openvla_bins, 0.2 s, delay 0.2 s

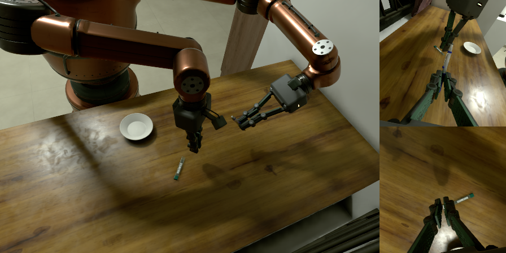R 17 55 719, 5 62 78, -45 71 -54, 7. L 167 -13 748, -80 55 23, -39 -78 50, 8. Camera 1447, 9 -57 -82

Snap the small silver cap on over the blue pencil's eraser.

137 110 113 114 177 133 0 128 128 128 128 128 128 1
